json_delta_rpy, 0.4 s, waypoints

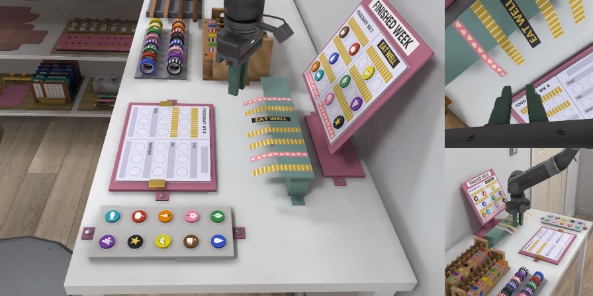R 662 64 112, 0 0 -100, -64 -77 0, 19. Camera 482 -629 564, 17 73 -66, 98 -18 5

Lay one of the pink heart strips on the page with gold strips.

{"arm": {"position": {"x": 51.3, "y": 6.7, "z": -6.4}, "rotation": {"roll": -0.1, "pitch": -0.1, "yaw": 26.0}}}
